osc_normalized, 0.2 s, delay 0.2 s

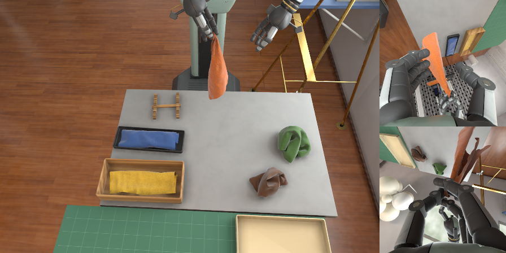R 604 16 1208, 32 49 -81, -93 0 -37, 0, tips 0 -1 144, 23 -7 143, 0 13 149, -23 -4 143. L 588 198 1151, 28 -53 -80, 93 -7 36, 49, tips 0 34 145, 23 -33 147, 0 -33 147, -23 -33 147. Base. Camera 1421 11 1870, -54 -6 -84, -5 100 -4

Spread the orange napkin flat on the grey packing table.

[0.000, 0.000, 0.000, 0.000, 0.000, 0.000, 1.00, 0.000, 0.000, 0.000, 0.000, 0.000, 0.000, 0.000, 0.000, 0.000, 0.000, 0.000, 0.000, 0.000, 0.000, 0.000, 0.000, 0.000, 0.000, 0.22, 0.000, 0.000, 0.000, 0.000, 0.000, 0.000, 0.000, 0.000, 0.000, 0.000, 0.000, 0.000, 0.000, 0.000, 0.000]
